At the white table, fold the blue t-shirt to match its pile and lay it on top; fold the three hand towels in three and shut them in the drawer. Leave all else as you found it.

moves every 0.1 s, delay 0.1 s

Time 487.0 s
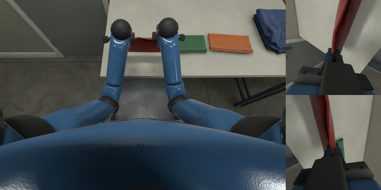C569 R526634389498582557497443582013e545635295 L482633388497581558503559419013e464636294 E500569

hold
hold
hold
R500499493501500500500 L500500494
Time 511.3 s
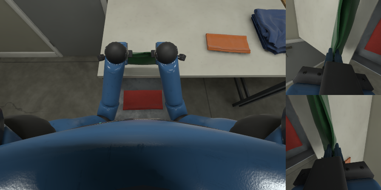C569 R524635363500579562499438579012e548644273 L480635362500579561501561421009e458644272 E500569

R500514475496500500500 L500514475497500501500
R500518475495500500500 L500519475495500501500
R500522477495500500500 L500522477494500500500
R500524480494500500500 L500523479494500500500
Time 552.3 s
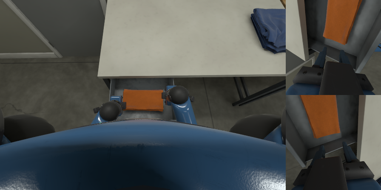C569 R539668318500594534500466594059e567644230 L472670309500589545500545411044e428638219 E500569

L501499498 B482484500
B475478500
B469474500
B466471500
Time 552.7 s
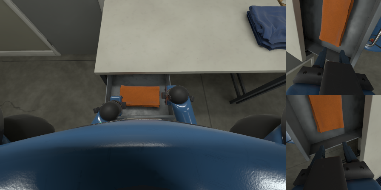C569 R539668319500594534500466594059e567644230 L471670309500589545500545411044e427638220 E500569

B464469500
B463468500
B464469500
B467472500
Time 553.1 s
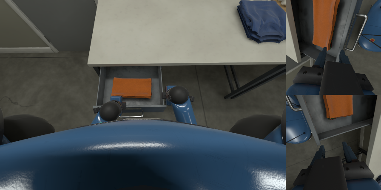C569 R539668319500594534500466594059e567644231 L471670310500589545500545411044e427638220 E500569

B471476500
B477480500
B484485500
B491492500
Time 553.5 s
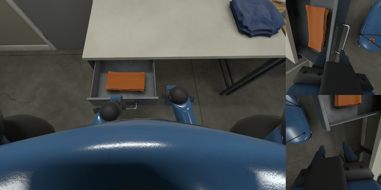C569 R538668319500594535500465594059e566644231 L471670310499589545500545411044e427638221 E500569

hold
hold
hold
hold
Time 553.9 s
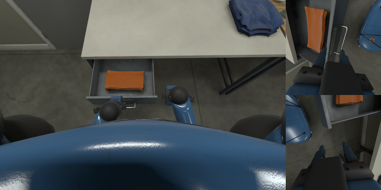C569 R539668319500594534500466594059e567644230 L472670309500589545500545411044e428638219 E500569

hold
L501503496502500500500
L500509494503500500495
L498515492505500500500
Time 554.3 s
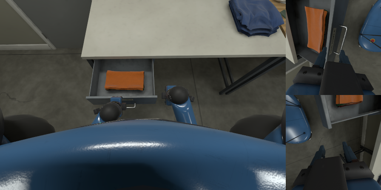C569 R539668319500594534500466594059e566644231 L471672308500588547500547412044e424637218 E500569

L498519490506500500491
L499520491506500500500
L500520494505500500489
L500521497504500500500
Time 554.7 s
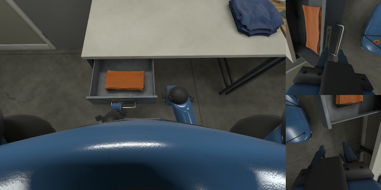C569 R539668319500594534500466594059e567644231 L471681305499584555500555416033e414632218 E500569

L500522500504500500500
L500523502504500499500
L500523503503500499500
L500523504502500500500
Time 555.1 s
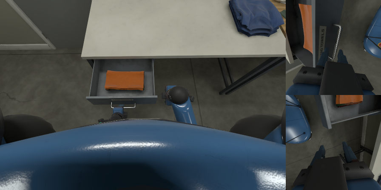C569 R539668319500594534500466594059e567644230 L471691305500581559501559419033e412632219 E500569

L500522505501500500497
L500521507
L500519509500500500500
L500517510
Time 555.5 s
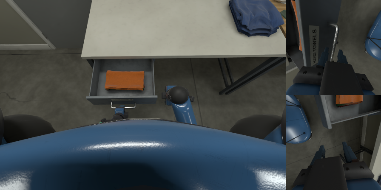C569 R539668319500594534500466594059e567644231 L471700309500580560501560420030e416634219 E500569

L500514511
L500510510
L500506507
L500502503
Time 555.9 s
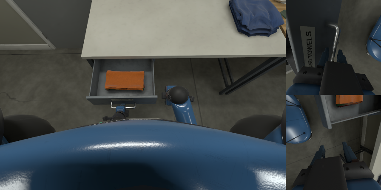C569 R539668319500594534500466594059e567644231 L471705313500580560500560420030e422636219 E500569

L500501501
hold
hold
L500499500500500500470
hold
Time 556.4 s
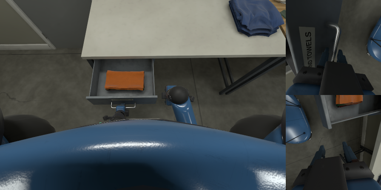C569 R539668319500594534500466594059e567644231 L471706313500580560501560420030e422636219 E500569

hold
hold
hold
hold
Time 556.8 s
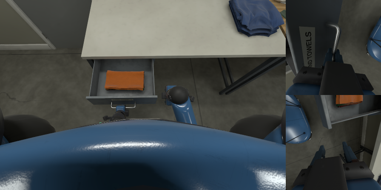C569 R539668319500594534500466594059e567644231 L471706313500580560502560420012e422636219 E500569

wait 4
L500500501
L500500504
L500500508
L500500513
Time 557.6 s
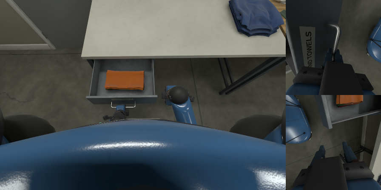C569 R539668319500594534500466594059e567644231 L471706315500580560502560420012e424637219 E500569

L500500516
L499500519
L499500521
L499500523
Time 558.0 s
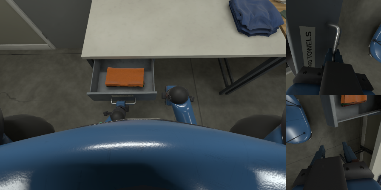C569 R539668319500594534500466594059e567644231 L471706322500580560502560420012e431639221 E500569

L499500523
L500500524
L500500524
L500500523
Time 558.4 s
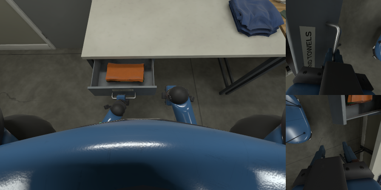C569 R539668319500594534500466594059e567644231 L471706333500580560502560420012e438643226 E500569

L499500523
L499500523501500501500
L499500523
L500500523
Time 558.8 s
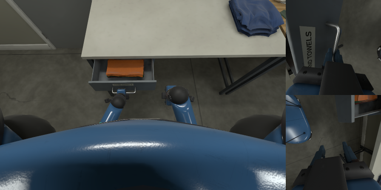C569 R539668319500594534500466594059e567644231 L470706343500580560502560420012e443645233 E500569

L500500523
L500500523
L500500523
L500500523
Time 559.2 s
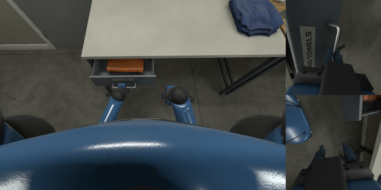C569 R539668319500594534500466594059e567644231 L470706352500580560502560420012e447646242 E500569

L500500523
L500500523
L500500523
L500500523
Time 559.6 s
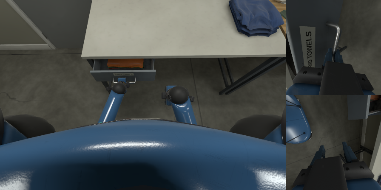C569 R539668319500594534500466594059e567644231 L470706363500580560502560420012e450647251 E500569

L500500523
L500500523
L500500522
L500500520
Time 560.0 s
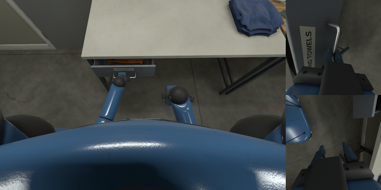C569 R539668319500594534500466594059e567644231 L470706372500580561502561420012e452647260 E500569

L500500517
L500500514
L500500511
L500500509
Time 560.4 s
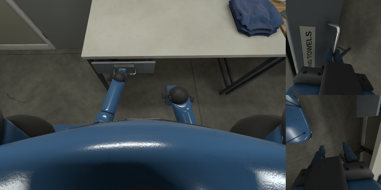C569 R539668319500594534500466594059e567644231 L470706379500580561502561420012e453646266 E500569

L500500506
hold
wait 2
L500500501
L500500503
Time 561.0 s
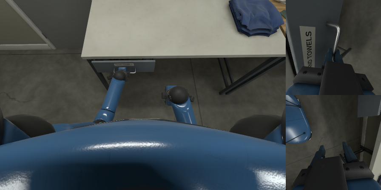C569 R539668319500594534500466594059e567644231 L470706380500580561502561420012e453646267 E500569

L500500505
L500500506
L500500506
L500500506
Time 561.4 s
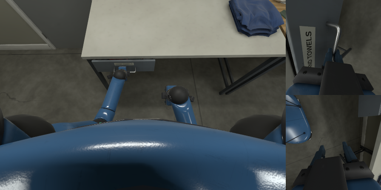C569 R539668319500594534500466594059e567644231 L470706382500580561502561420012e454645269 E500569

L500500505
L500500505
L500500505
L500500506
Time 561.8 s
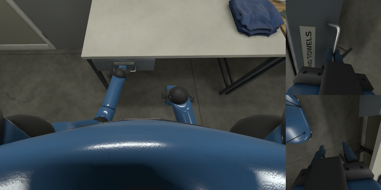C569 R539668319500594534500466594059e567644231 L470706384500580561502561420012e454645272 E500569

L500500506
L500500505
L500500505
L500499505
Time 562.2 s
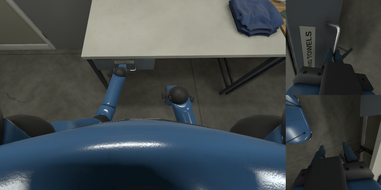C569 R539668319500594534500466594059e567644231 L470706386500580561502561420012e454644273 E500569

L500500505
L501499506
L500499508
L500499510
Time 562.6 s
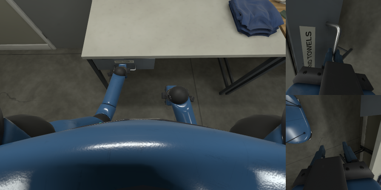C569 R539668319500594534500466594059e567644231 L470706387500580560502560420012e455644275 E500569

L500500501
hold
hold
L501500501500501500500
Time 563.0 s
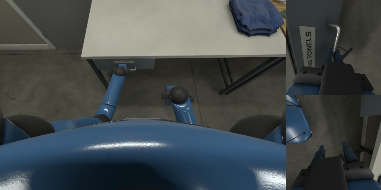C569 R539668319500594534500466594059e567644230 L470706386499580560502560420012e454644273 E500569

hold
hold
L501500502501501500518
hold
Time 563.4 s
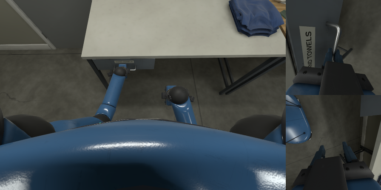C569 R539668319500594534500466594059e567644231 L470706386499580560502560420012e454644274 E500569

hold
hold
L500500500
hold
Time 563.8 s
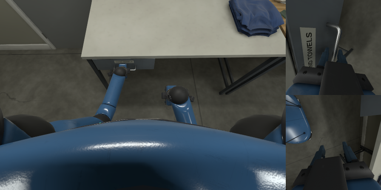C569 R539668319500594534500466594059e567644230 L470706387500579561501561421030e454644274 E500569

hold
hold
hold
hold
R500500500500500500504 L500495496
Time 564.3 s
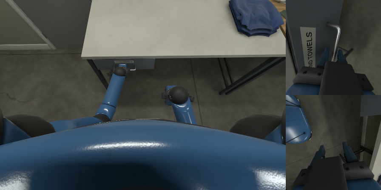C569 R539668319500594534500466594059e567644231 L470706387500579561501561421030e454644274 E500569

R500500500500500500509 L500489492499500500503
L500483487
R500499500500500500514 L499480482499499500510
L500479480
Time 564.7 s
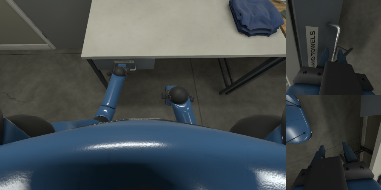C569 R539668319500594534500466594072e567644231 L470700382500580560501560420030e453646268 E500569

R500500500500500500505 L500480480500500500522
L500482479
R500500499500500500504 L500482478500500500510
L500483478
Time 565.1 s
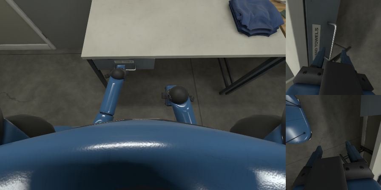C569 R539668319500594534500466594082e567644230 L470691373500580560502560420059e452647259 E500569

R500499500500500500503 L500484477500500500506
L500484477
L499485477499500500507
R500500500 L499485476497500500500
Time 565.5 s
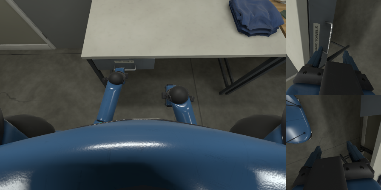C569 R539668319500594534500466594085e567644231 L470684363500580560502560420074e449647250 E500569

R500500500500500500504 L499485475497500500506
L499486475497500500500
L498487474496500501506
L497487474495501501500
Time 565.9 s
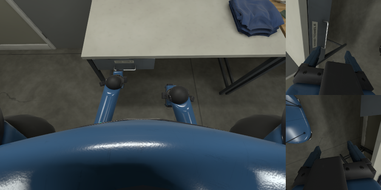C569 R539668319500594534500466594089e567644231 L469677351499583556502556417087e447647243 E500569

R500500500500500500504 L497488475494501500505
L498490476494500500500
L498491480496500500500
L499494484497500500500
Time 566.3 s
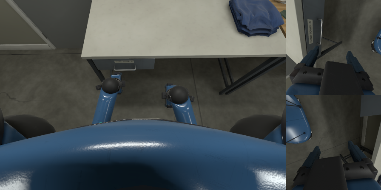C569 R539668319500594534500466594093e567644231 L468672341499587550501550413092e446646238 E500569

L499496489497500500500
L499498495
L500499499
hold
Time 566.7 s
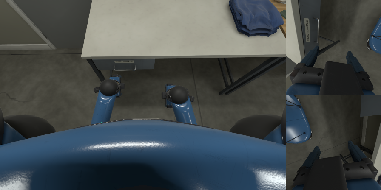C569 R539668319500594534500466594093e567644231 L468671337499588547501547412092e445646237 E500569

hold
hold
hold
hold
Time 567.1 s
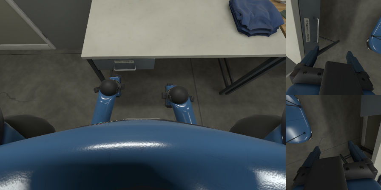C569 R539668319500594534500466594093e567644231 L468671337499588547501547412092e445646237 E500569

hold
hold
hold
hold
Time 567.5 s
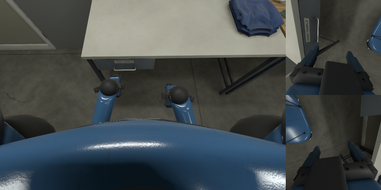C569 R539668319500594534500466594093e567644231 L468671337499588547501547412092e445646237 E500569

done
